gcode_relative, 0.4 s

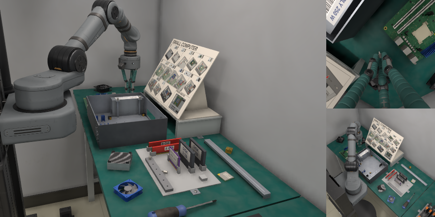R 467 439 59, -1 -2 -100, -100 3 1, 11. Base. Camera 102 -867 491, 37 86 -35, 93 -37 5

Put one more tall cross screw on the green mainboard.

G91 G1 X-7.8 Y-42.7 Z45.4 A-4.4 B-2.0 C-19.3 S8.6
